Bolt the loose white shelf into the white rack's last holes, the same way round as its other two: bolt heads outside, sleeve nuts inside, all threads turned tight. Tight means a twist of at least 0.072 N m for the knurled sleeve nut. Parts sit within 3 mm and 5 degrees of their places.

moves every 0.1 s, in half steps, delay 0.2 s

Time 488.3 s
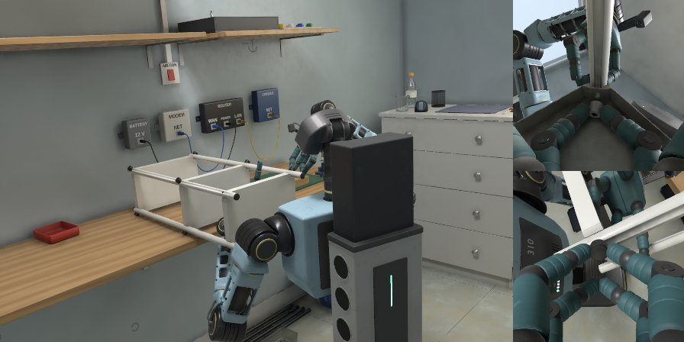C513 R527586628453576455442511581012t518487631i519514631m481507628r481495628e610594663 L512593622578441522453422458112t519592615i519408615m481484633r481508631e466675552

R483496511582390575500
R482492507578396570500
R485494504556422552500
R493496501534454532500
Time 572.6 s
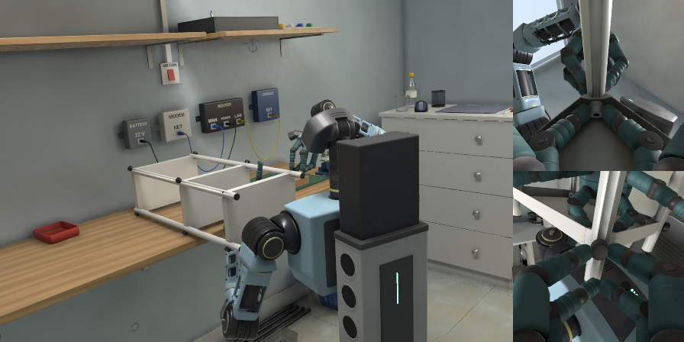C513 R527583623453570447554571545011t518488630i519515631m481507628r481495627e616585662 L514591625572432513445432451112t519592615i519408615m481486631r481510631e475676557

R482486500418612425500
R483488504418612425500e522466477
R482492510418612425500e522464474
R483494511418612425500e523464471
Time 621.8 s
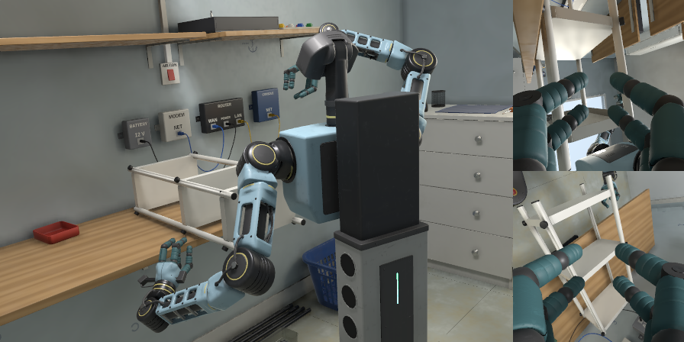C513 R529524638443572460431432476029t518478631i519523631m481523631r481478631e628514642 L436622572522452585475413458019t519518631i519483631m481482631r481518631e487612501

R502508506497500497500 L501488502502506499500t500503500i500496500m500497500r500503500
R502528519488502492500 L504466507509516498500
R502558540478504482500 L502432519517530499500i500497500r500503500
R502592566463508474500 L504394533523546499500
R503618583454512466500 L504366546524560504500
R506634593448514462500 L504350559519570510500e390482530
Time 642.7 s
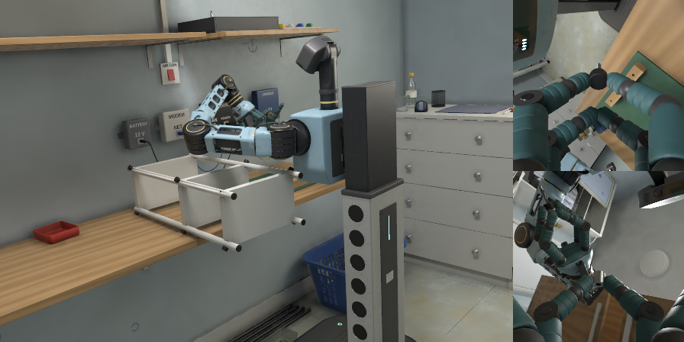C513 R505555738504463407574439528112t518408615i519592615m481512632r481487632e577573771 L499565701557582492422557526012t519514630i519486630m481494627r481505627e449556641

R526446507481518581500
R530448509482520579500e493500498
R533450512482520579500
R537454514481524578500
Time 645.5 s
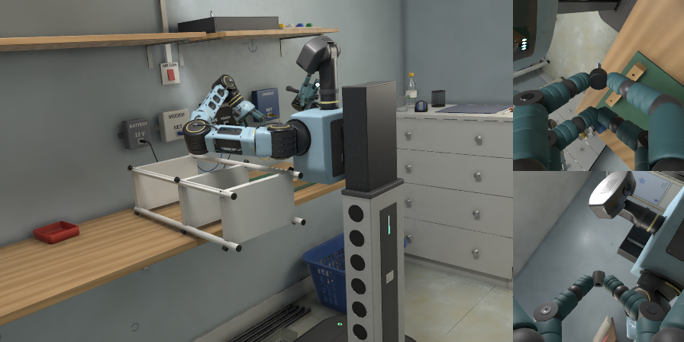C513 R556529749516462409465584458112t518408615i519592615m481512632r481488632e607586770 L499565701557582492422557526012t519514630i519486630m481494627r481505627e449556641

B497501500
B489503501
B476507501
B463511502
B452514503
B444516504
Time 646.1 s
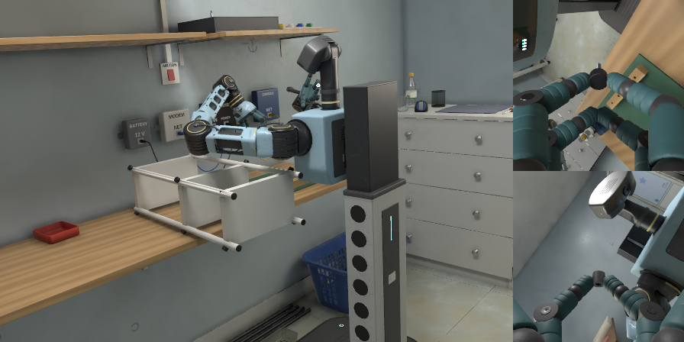C513 R559529743516461409466584458112t518408615i519592615m481512632r481488632e612586762 L503566694557582492422557525012t519514630i519486630m481494627r481505627e453556632

B439518504
B436519504
B436519504
B439518503
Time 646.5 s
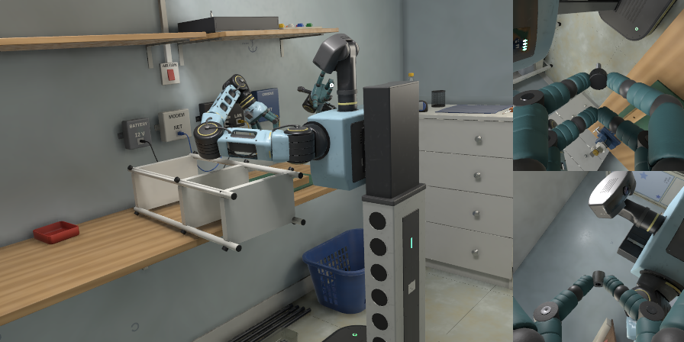C513 R571529720517462409466584458112t518408615i519592615m481512632r481488632e622586741 L515565671557582493421557525012t519514630i519486630m481494627r481505627e465556609

B445516503
B454514503
B464511502
B476507501
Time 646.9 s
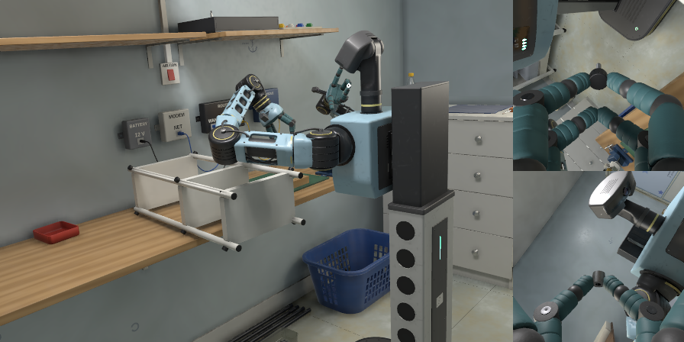C513 R582528698518462409466584458112t518408615i519592615m481512632r481488632e633586720 L527565649557582494421557524012t519514630i519486630m481494627r481505627e478556588

B489503501
B499505502
B504513503
B505524505
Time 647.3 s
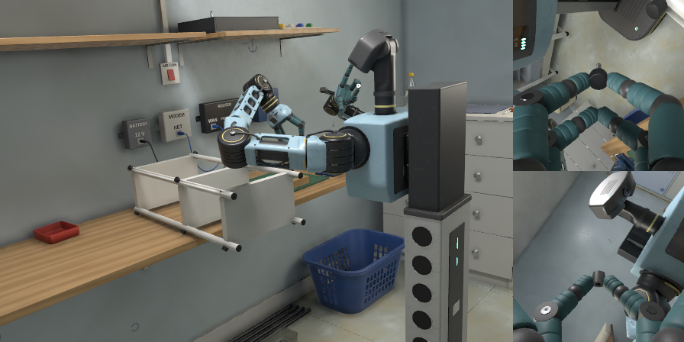C513 R585529693519462410466584457112t518408615i519592615m481512632r481488632e635586715 L530565643557582494421556523012t519514630i519486630m481494627r481505627e481556581

B507534509
B508544512
B509553514
B511559514
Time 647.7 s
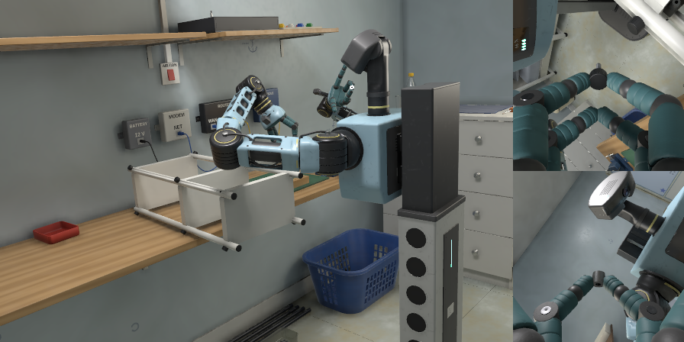C513 R574529687520462410467584457112t518408615i519592615m481512632r481488632e622586708 L520565636557582494421557522012t519514630i519486630m481494627r481505627e470556570

B512564516
B513568517
B513571518
B513571518
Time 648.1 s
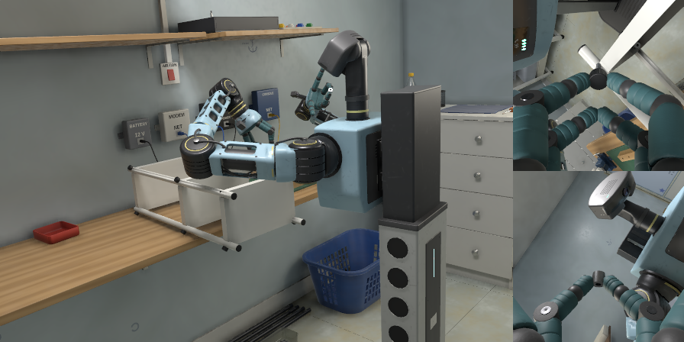C513 R550529671524461411469584455112t518408615i519592615m481512632r481488632e596586693 L498565618557582497420557519012t519514630i519486630m481494627r481505627e451556549

R502498496 B513570518
B512567518
B512563516
B510557515
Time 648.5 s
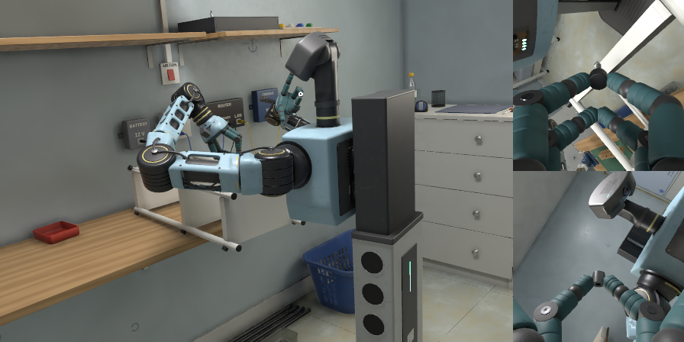C513 R523529650529462412472584454112t518408615i519592615m481512632r481488632e568586675 L474565594557582500419557515012t519514630i519486630m481494627r481505627e430556524

B509549512
B508540511
B506531508
B504521505
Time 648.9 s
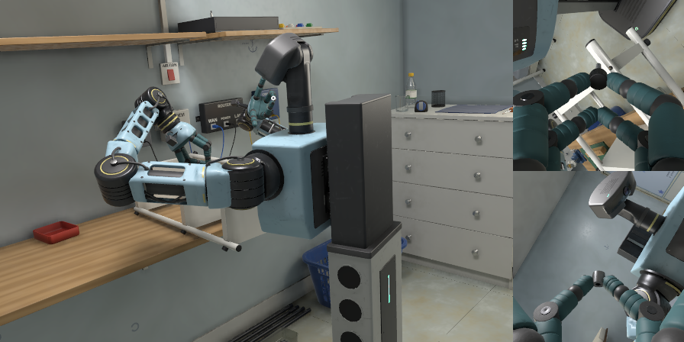C513 R501528631532462414474584453112t518408615i519592615m481512632r481488632e548586661 L454565573557582503418557511012t519514630i519486630m481494627r481505627e416556505

hold
hold
hold
hold
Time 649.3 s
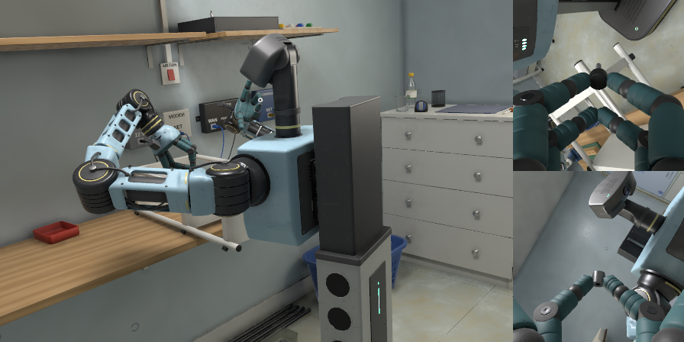C513 R496528627533462414474584453112t518408615i519592615m481512632r481488632e544586657 L450565569557582503418557510012t519514630i519486630m481494627r481505627e412556500

hold
hold
hold
hold
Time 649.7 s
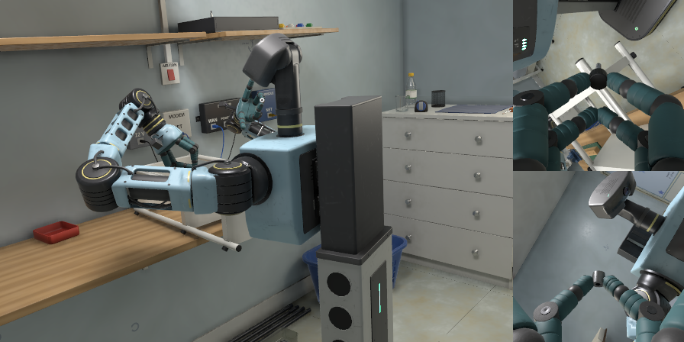C513 R497529628533461414474584452112t518408615i519592615m481512632r481488632e544586658 L450565570557582503418557510012t519514630i519486630m481494627r481505627e412556501

hold
hold
hold
R497512518498510501500 L502482496498490494500
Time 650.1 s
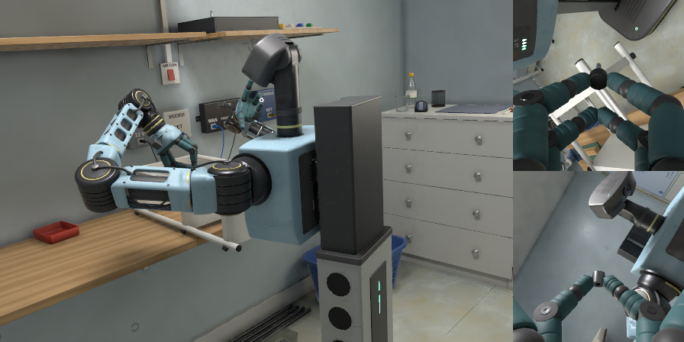C513 R497529628533461414474584452112t518408615i519592615m481512632r481488632e544586657 L450565570557582503418557510012t519514630i519486630m481494627r481505627e412556501

R493528542496524501500 L501458494494478489500
R492552579490544500500 L498418491493464482500
R497570603487558500500 L495382491492456478500
R510582613484566503500 L491356489491450476500
R524584612483568504500e601492487 L488348489491448479500
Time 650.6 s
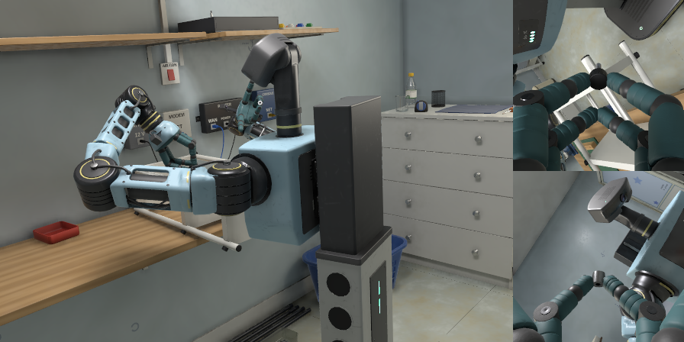C513 R495533635521459411467582454112t518408615i519592615m481512632r481488632e550587657 L450558569561579508421561499012t519514630i519486630m481494627r481505627e413552499

R536580597483564504500 L490360490488440482500
R544574583483556504500 L495382494483432483500
R546568566484548503500 L501404494482424484500
R547564554484542503500 L503422495480422485500
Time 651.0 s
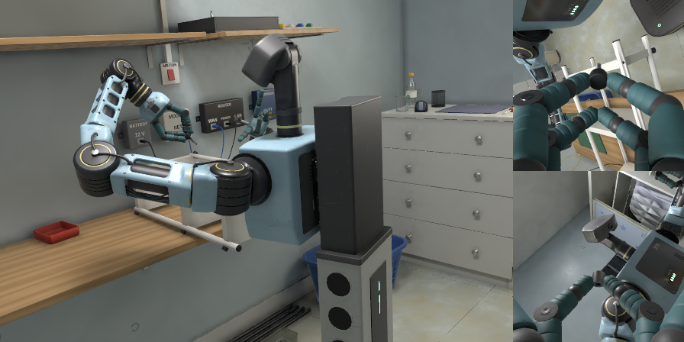C513 R498546652490450414451578461112t518408615i519592615m481512632r481488632e566585655 L448536569565573522432568474012t519514630i519486630m481494627r481505627e415543496

R548562546484538503500 L506438495481426487500
R550562539484536503500 L506448495484432490500
R555568535484536500500 L507458496487442490500e519462466
R559580531482538500500 L506464498488450492500e522460467
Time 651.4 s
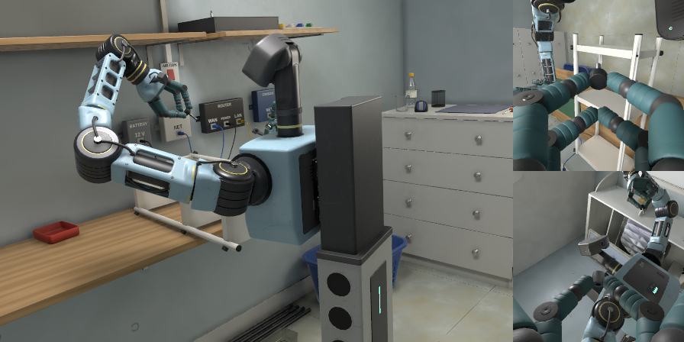C513 R506557662470442424440573467112t518408615i519592615m481512632r481488632e577583651 L449523569556572541457567440012t519514630i519486630m481494627r481505627e417536490

R566598526479540497500 L506472498491460495500e526456463
R569618521477544491500 L505480496493468495500e531454462
R569636511475546485500 L502488496496480498500e526464468
R562648500475546479500
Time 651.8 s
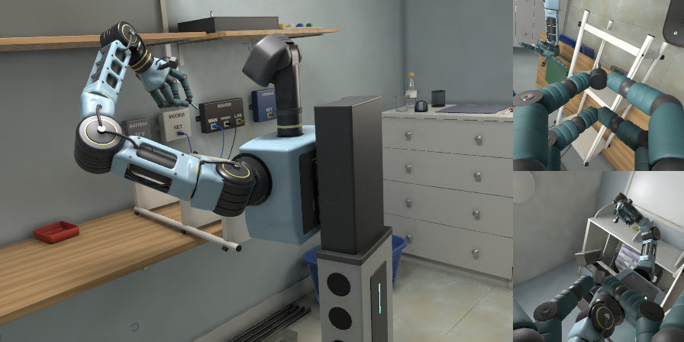C513 R514571668454435439435571473112t518408615i519592615m481512632r481488632e586587643 L449518569548573549475565428012t519514630i519486630m481494627r481505627e421529485

R550654488474544472500e549536424 L499496496
R539658475475542466500e544528428
R529660466477540459500e543518429
R525656458479538458500e538514430
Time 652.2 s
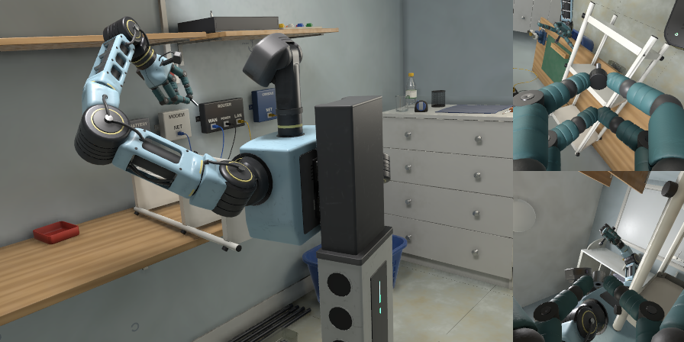C513 R522595668434436462439576478112t518408615i519592615m481512632r481488632e593594631 L449518569546573550479564426012t519514630i519486630m481494627r481505627e423526483

R520634458483532460500e533508439
R514606463485526466500e525504451
R508566475491516476500e517500470
Re509498485
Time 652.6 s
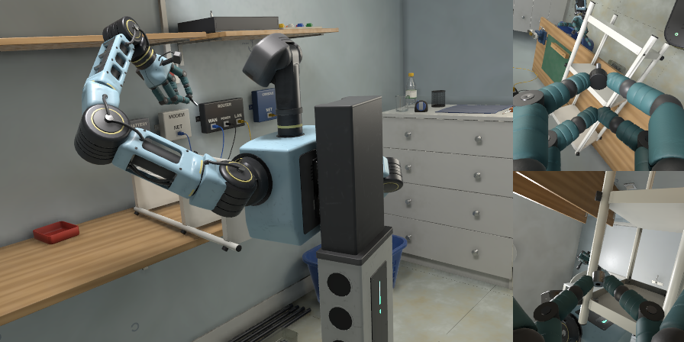C513 R525617663416448483451585479112t518408615i519592615m481512632r481488632e599596621 L449518569546573550479564426012t519514630i519486630m481494627r481505627e423526483

R502514493
hold
hold
hold
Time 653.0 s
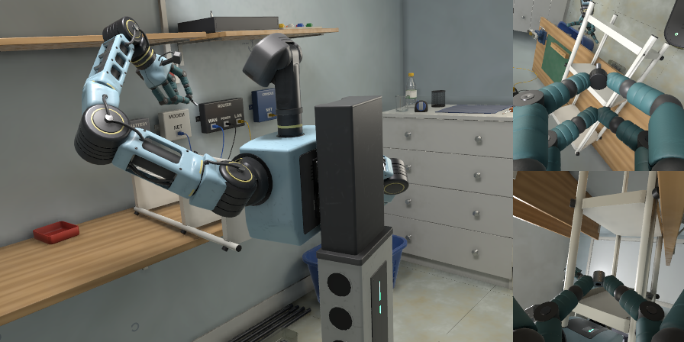C513 R525622661413452487456587479112t518408615i519592615m481512632r481488632e600596619 L449518569546573550479564426012t519514630i519486630m481494627r481505627e423526483

hold
R500502497e500504500 L502504496e500506500
R500512497e500514500 L502514496e500516500
R500528497e500530500 L502528496e500530500
R502542499e500544500 L500544497e500544500
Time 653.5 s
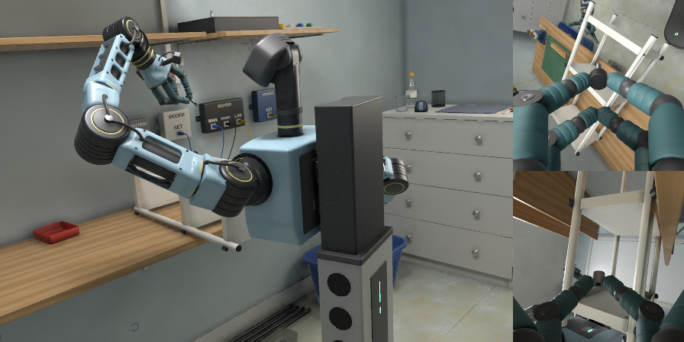C513 R525623661413453487456587479112t518408615i519592615m481512632r481488632e600596619 L449519569546573550479564426012t519514630i519486630m481494627r481505627e423527483

R502556499e498556501 L500556497e499556498
R502568499e496566501 L500568497e498564494
R500566497e496566501 L500568497e499564496
R500562497e497564500 L502564496e500562497
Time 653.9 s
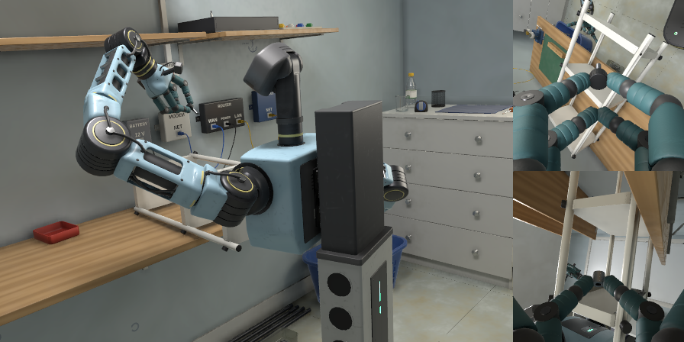C513 R525630661413453487456587479112t518408615i519592615m481512632r481488632e599604619 L449526569546573550479564426012t519514630i519486630m481494627r481505627e423535482

R500558497e500560500 L503560497e500560500
R502558499e500560500 L503558497e500560500
R502560499e500560500 L502558499e500560500
R502560499e500560500 L500560497e500560500
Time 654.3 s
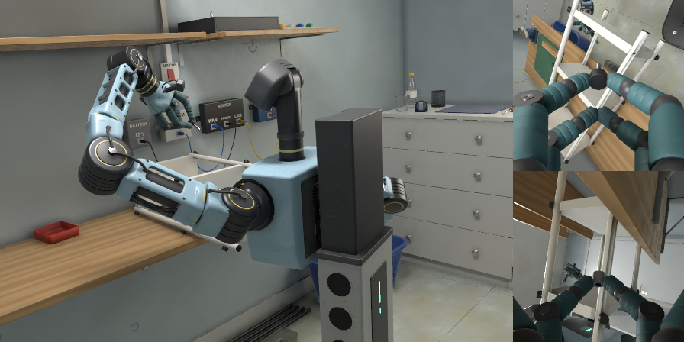C513 R525640661413453487456587479112t518408615i519592615m481512632r481488632e599614619 L449536569546573550479564426012t519514630i519486630m481494627r481505627e423544482

R500560497e500560500 L500560497e500562500
R500560497e500560500 L502560496e499562498
R500556497e500558500 L502556496e500560500
R500554500e500556500 L502556496i501520491e500558500
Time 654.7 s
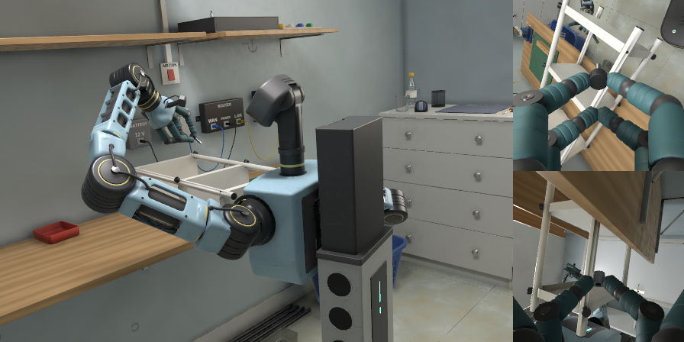C513 R526650661413453487456587479112t518408615i519592615m481512632r481488632e599623619 L449546569546573550479564426012t519514630i519486630m481494627r481505627e423553482

R502554499e500556500 L500554497e500556500
R502552499e500556500 L500554497e500556500
R500554497e500556500 L500554497e500556500
R500552497e502554499 L502554499e500556500
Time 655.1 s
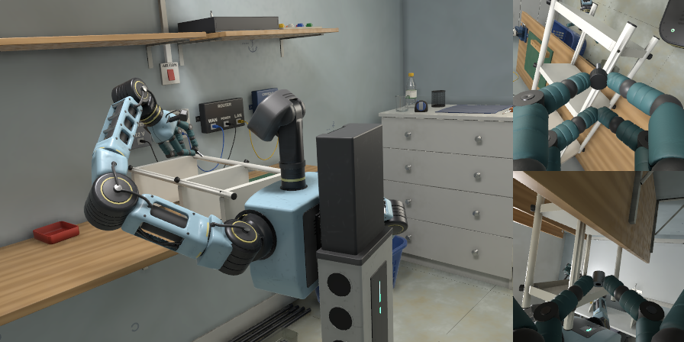C513 R526658661413453487456587479112t518408615i519592615m481512632r481488632e599632619 L449554569546573550479564426012t519514630i519486630m481494627r481505627e422562482

R500554497e500556500 L503554497e500556500
R502554499e500554500 L502554499e500554500
R502548499e503552500 L502548496e501552502
R500538500e507544499 L500538497e504546505
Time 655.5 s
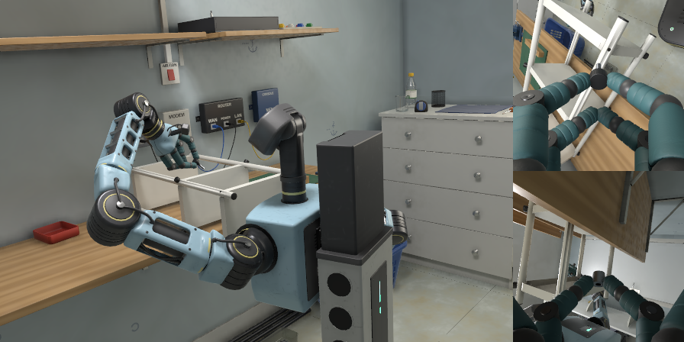C513 R526668661413453487456587479112t518408615i519592615m481512632r481488632e599640619 L449564569546573550479564426012t519514630i519486630m481494627r481505627e422571482

Re507528499 L500524497
hold
hold
R500502497
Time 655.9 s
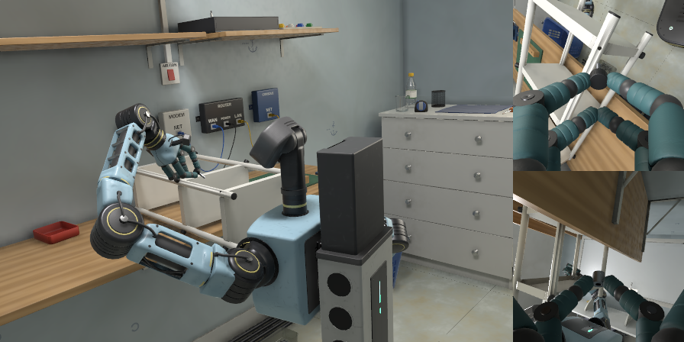C513 R525671661413453487456587479112t518408615i519592615m481512632r481488632e600645619 L449568569546573550479564426012t519514630i519486630m481494627r481505627e423576483

hold
hold
hold
R484494480498494507500 L505500496497496500500e508490494
